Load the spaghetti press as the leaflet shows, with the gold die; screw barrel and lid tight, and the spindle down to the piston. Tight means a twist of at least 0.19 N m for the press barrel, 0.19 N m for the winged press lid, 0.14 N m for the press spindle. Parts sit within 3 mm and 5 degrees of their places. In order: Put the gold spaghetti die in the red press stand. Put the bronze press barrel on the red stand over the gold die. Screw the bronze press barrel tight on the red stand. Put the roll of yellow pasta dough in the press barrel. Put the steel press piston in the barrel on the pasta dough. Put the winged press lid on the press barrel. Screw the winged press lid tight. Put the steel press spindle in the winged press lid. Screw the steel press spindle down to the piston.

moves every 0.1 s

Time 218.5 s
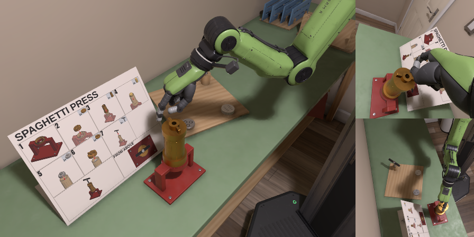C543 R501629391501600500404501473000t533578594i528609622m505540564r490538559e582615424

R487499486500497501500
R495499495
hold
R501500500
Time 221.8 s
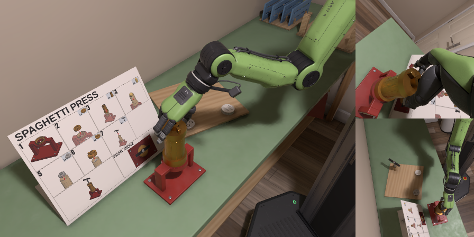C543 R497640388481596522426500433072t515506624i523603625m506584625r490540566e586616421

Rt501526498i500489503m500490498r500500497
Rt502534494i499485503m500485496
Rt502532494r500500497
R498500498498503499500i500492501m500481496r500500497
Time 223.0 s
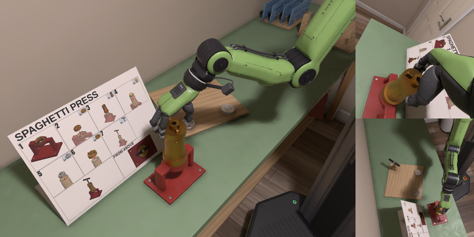C543 R498640388497600505408500461060t511511624i523587628m506585625r490542556e584616422

R497500501491515497500
R497500501490515498500t510532494r500501500
R498500501490515498500
R498500502490515499500t513532494
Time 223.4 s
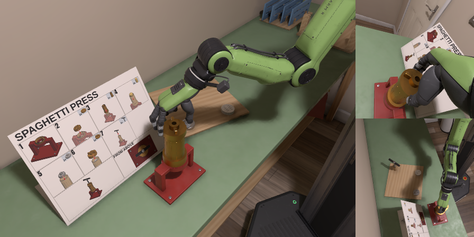C543 R498640388501600492402499481060t510511624i523587628m506585625r490543556e585616424

R498501502490514499500
R498501501492511500500
R498501501494508500500t515532494
hold
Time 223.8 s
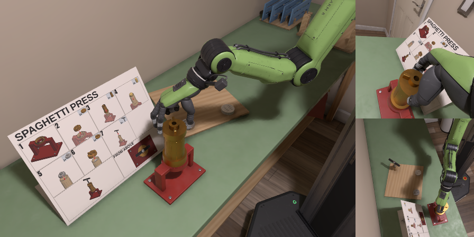C543 R498640388499598481400498495060t508511624i523587628m507585625r490543556e587617426

R497501500498503500500t518531494i499498500m498479495
hold
Rt520532493
Rt513525497m498484497
Rt505508500i500499500m499495499
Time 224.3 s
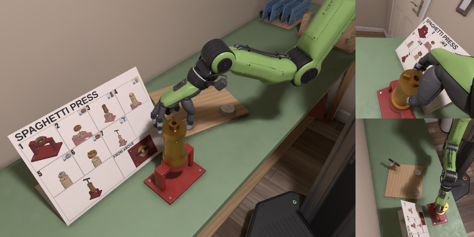C543 R498640388498598480400498496060t508511624i522587628m506586625r490543556e587617426

Rt499499500i500501500m500501500
Rt500498500i500502500m501502500
Rt501498500i500504500m501503500
Rt502498500m500504500
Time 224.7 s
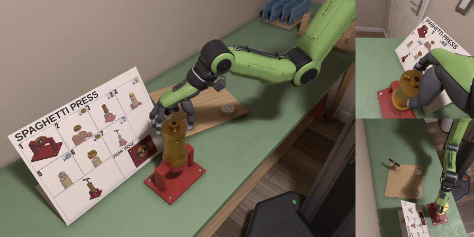C543 R497640388498598480400498498068t507506624i522591628m507588625r490543556e587617426

R499500502500501500500t505489500i501508498m500507500r500498504
Rt508489500i501510497r500499505
R500499501t507493500r500499505
R500495500503497500500t504500500i501507498r500499505
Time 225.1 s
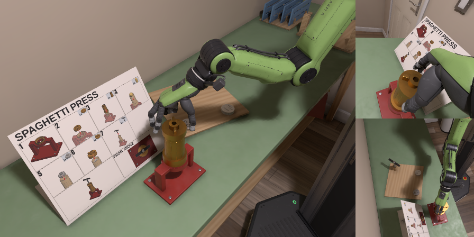C543 R497640388498598480400498498084t514497624i523597627m507594625r490542561e587617426

R500490499505493500500i501503499r500499505
R500485498508490500500i501501499r500499504
R500482498510487500500i501503498
R499480497511486501500i500500498
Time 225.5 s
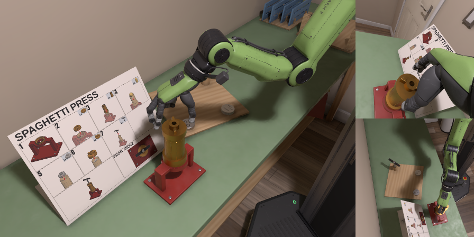C543 R497633388500600493402499481081t515499624i524595627m507594625r490540566e583615424

R500481498510486501500t500501501
R501485498508489501500
R501489499505492501500i500500499
R500494499
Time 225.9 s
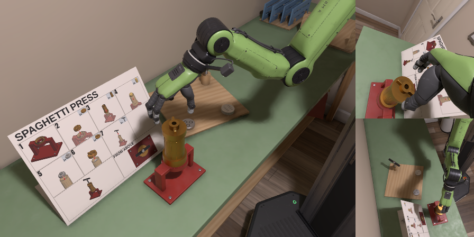C543 R497627388499600503406500466080t515499625i523594625m507594625r490540566e579613421

R500498500501499500500
R500500499
hold
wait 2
R500500500 B500500498
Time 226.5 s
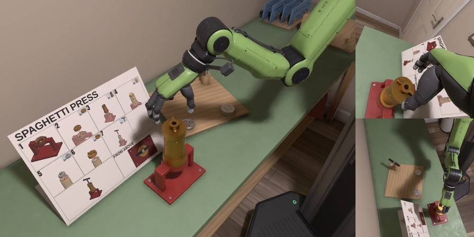C543 R497627388499600503406500466080t515499625i523594625m507594625r490540566e579613421

B500500489
B500500476
R500500502 B500500464
B500500453
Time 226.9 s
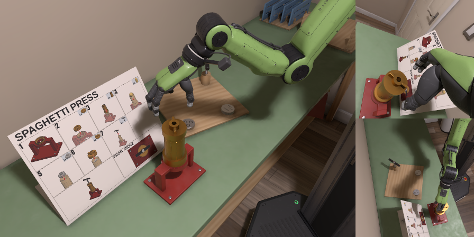C543 R497627395499600503404500471080t515499625i523594625m507594625r490540566e580613425

B500500443
B500500435
R501500500 B500500430
B500500426
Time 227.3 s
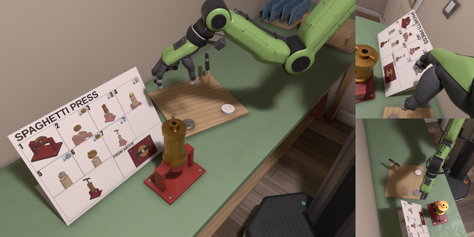C543 R499627426500600504400500491080t515499625i523594625m507594625r490540566e587613437

B500500423
R500500501 B500500422
B500500425
B500500430
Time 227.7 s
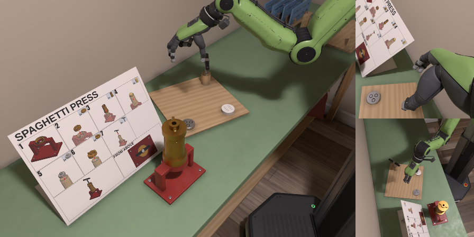C543 R510627459501600503401500514080t515499625i523594625m507594625r490540566e598613450

B500500436
B500500443
R500500499 B500500453
B500500464
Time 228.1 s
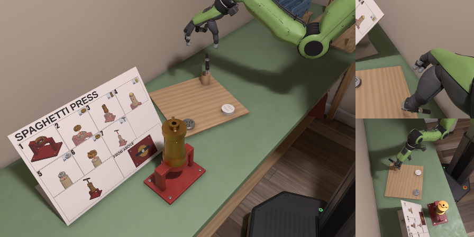C543 R523627482501600503405500531080t515499625i523594625m507594625r490540566e607613457

B500500476
R499500499 B500500488
hold
hold
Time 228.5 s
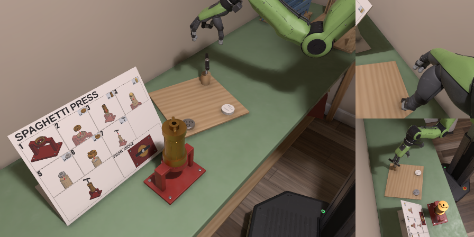C543 R527627487501600503406500535080t515499625i523594625m507594625r490540566e610613459

hold
hold
R502506507500503500500i500499500m499498500
R505513515500507500500t500503500i500495500m499495500
